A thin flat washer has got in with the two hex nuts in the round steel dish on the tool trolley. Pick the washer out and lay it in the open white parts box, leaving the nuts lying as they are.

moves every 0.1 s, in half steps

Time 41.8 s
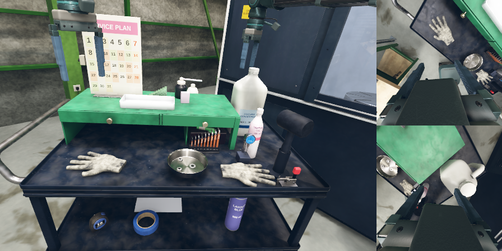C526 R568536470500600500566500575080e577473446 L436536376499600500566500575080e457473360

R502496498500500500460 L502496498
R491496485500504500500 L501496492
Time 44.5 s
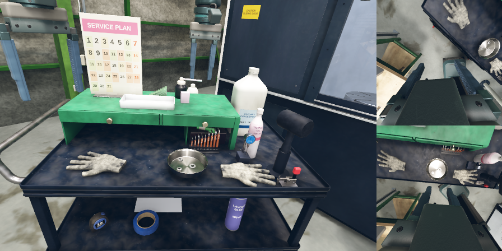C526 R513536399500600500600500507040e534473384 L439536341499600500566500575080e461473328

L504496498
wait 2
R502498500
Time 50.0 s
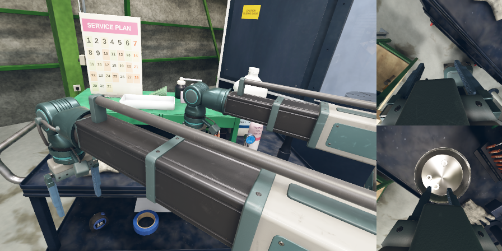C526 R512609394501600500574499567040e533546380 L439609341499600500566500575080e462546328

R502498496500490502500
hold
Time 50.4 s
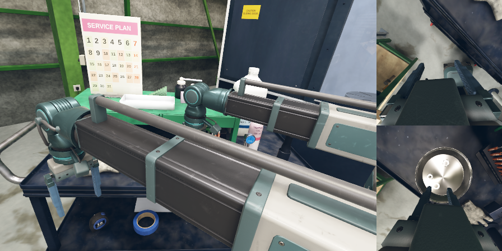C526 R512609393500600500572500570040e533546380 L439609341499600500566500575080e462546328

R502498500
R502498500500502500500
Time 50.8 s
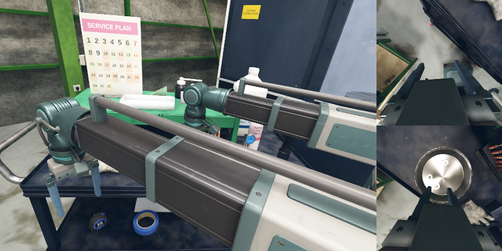C526 R512609393501600500574499568040e533546380 L439609341499600500566500575080e462546328

R499498488500526500500
R499498486500530500500
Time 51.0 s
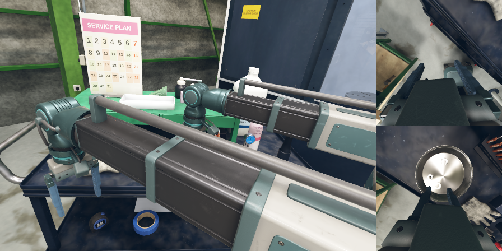C526 R511609392501600500581499558040e533546379 L439609341499600500566500575080e462546328

R499498490500526500500
R499498494500518500500
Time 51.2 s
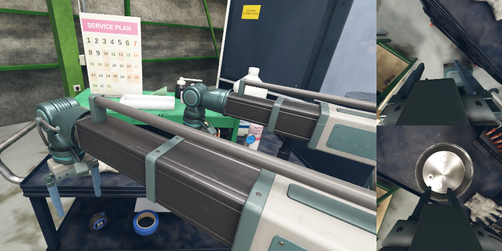C526 R511609391501600500586499551040e532546378 L439609341499600500566500575080e462546328

R502498496500510500500
hold
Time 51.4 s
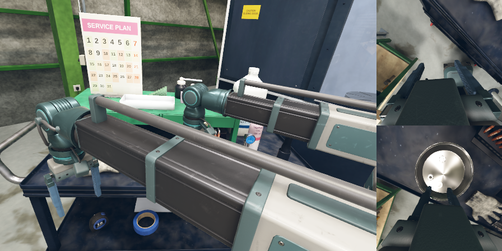C526 R511609391501600500588499548040e532546378 L439609341499600500566500575080e462546328

hold
hold
R500502500 L502502500
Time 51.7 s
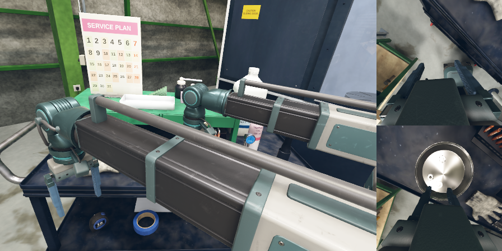C526 R511609391501600500588499548040e532546377 L439609341499600500566500575080e462546328

R502516500e500518500 L502514500e498518500
R502530500e502532500 L500530500e498532500
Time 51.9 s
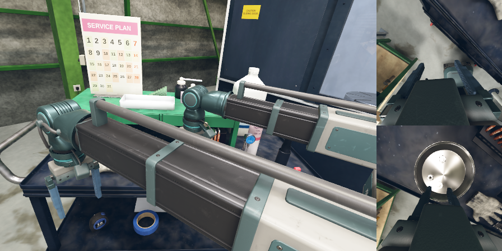C526 R511611391501600500588499548040e532548378 L439611341499600500566500575080e462548328

R502536500e502538500 L500534498e498538498
R500528500e500532500 L502528498e500532498
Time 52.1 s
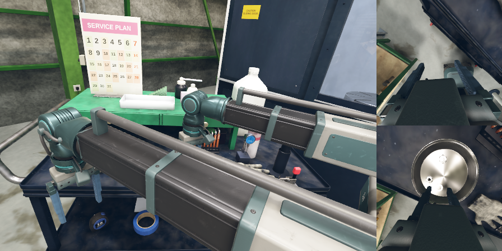C526 R511616391501600500588499548040e532552378 L439616340499600500566500575080e461552328

R502512498
L502500500
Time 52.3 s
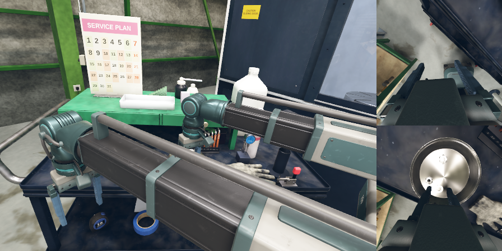C526 R511617391501600500588499548040e532554378 L439617340499600500566500575080e462554327

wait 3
R502498500
R502500500 L502500500
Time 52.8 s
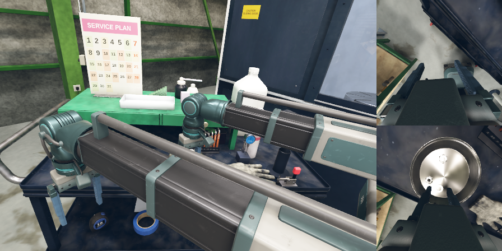C526 R511617391501600500588499548040e532554377 L439617341499600500566500575080e462554328

R502504500 L502502500
R500504500 L502504500
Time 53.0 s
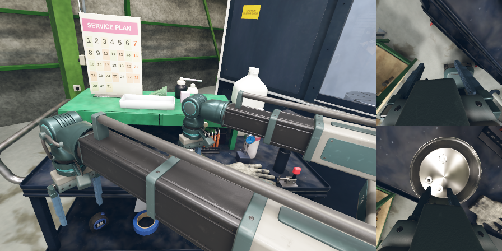C526 R511617391501600500588499548040e532554378 L439617341499600500566500575080e462554328

R500504500 L502504498
R502502498 L502502498
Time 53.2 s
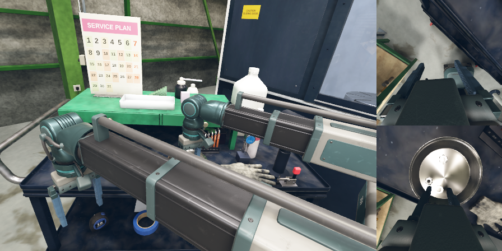C526 R511618391501600500588499548040e532555378 L439618341499600500566500575080e462555328

R502500498 L502500500
R502496500 L502496500
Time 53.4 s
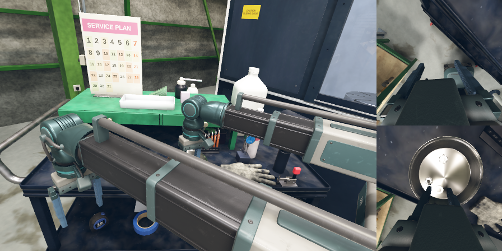C526 R511618391501600500588499548040e532556378 L439618340499600500566500575080e462556328

hold
hold
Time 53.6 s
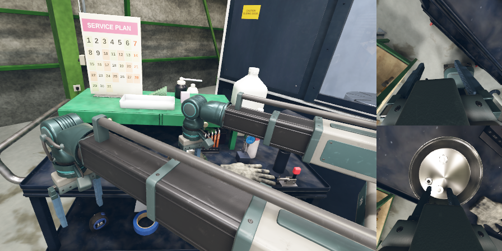C526 R511618391501600500588499548040e532555378 L439618341499600500566500575080e462555328

R502498498
hold
hold
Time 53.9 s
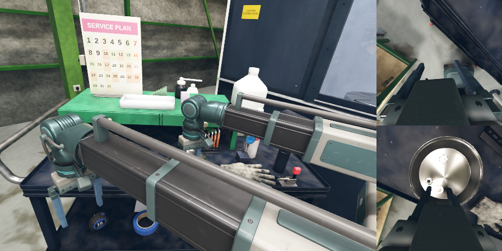C526 R511618391501600500588499548040e532555378 L439618340499600500566500575080e462555328

hold
R502496500
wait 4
L502494500
hold
hold
R502494500500500500478
hold
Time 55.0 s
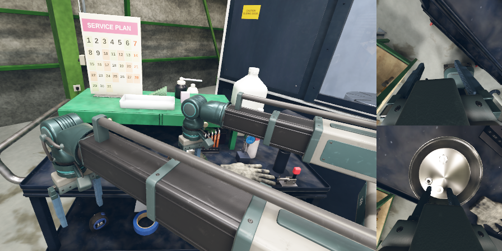C526 R511618391501600500588499548040e532555378 L439618340499600500566500575080e462555328

hold
R500498498
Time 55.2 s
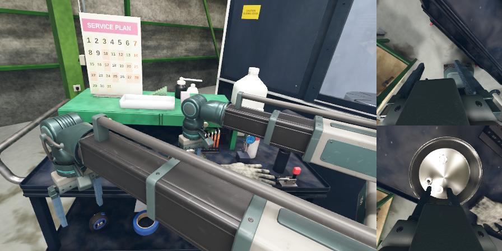C526 R511618391501600500588499548040e532555378 L439618341499600500566500575080e462555328

hold
hold
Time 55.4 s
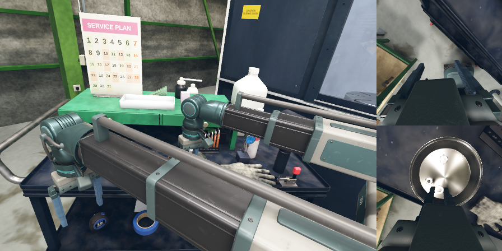C526 R511618391501600500588499548023e532555378 L439618341499600500566500575080e462555328

hold
hold
R502498500500500500493
R502498500500500500504
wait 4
R502496500
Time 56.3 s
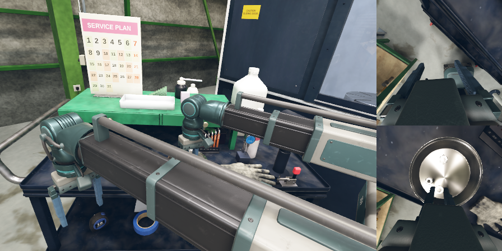C526 R511618391501600500588499548023e532555378 L439618341499600500566500575080e462555328

R502490500e502494500 L500490498e498494500
R502480500e502482500 L500478498e498482500
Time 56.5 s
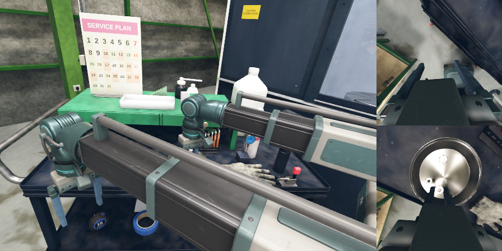C526 R511617391501600500588499548023e532555378 L439617340499600500566500575080e462555328

R502466498e500470500 L502466498e500470500
R502456498e500460500 L502456500e500460500
